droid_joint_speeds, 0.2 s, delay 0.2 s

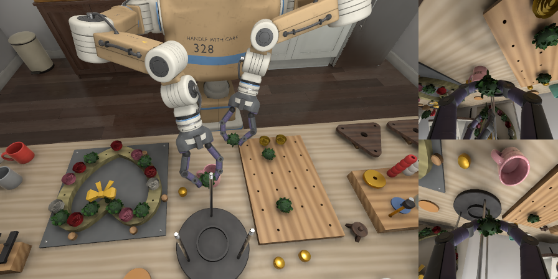R joints 108 16 -99 84 -63 -11 48, 572 -101 143, 53 19 -83, -34 94 0, 31, tips 0 -23 145, 0 25 146. L joints 118 3 -108 111 -58 -16 78, 430 0 120, 48 -28 -83, 50 87 0, 30, tips 0 23 145, 0 -23 146. Torso joints 407. Base. Camera 840 -117 655, -62 6 -79, 11 99 -1

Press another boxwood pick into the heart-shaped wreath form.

[0.00, 0.00, 0.00, 0.00, 0.00, 0.00, 0.00, 0.87, 0.000, 0.000, 0.000, 0.000, 0.000, 0.000, 0.00, 0.00, 0.00, 0.00, 0.00, 0.00, 0.00, 0.88, 0.000, 0.000, 0.000, 0.000, 0.000, 0.000, 0.000, -0.037, -0.291, 0.00]
